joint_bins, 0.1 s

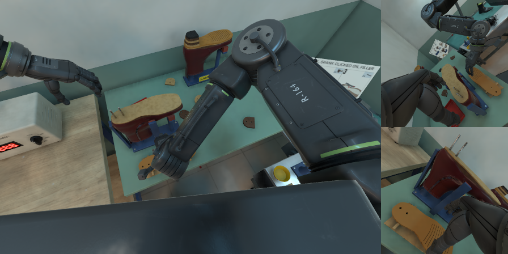R joints 92 -3 -125 125 36 -80 128, 319 70 131, -1 0 -100, 96 28 -1, 81, tips 13 -9 104, 18 87 105, 3 87 105, -11 88 102, -23 84 88. L joints -36 105 39 119 126 -57 -42, 412 251 345, 0 0 -100, -30 95 0, 66, tips 13 0 105, 18 -79 105, 3 -79 105, -10 -79 102, -23 -80 90. Torso joints 859. Base. Head -5 61. Camera 120 -4 661, 48 -5 -87, -10 -100 0

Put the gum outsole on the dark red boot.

121 130 129 123 123 128 123 255 128 128 128 128 128 128 128 128 128 128 128 128 128 128 128 128 128 128 128 128 128 128 210 128 128 128 128 128 128 128 128 128 128 128 128 128 128 128 128 128 128 128 128 128
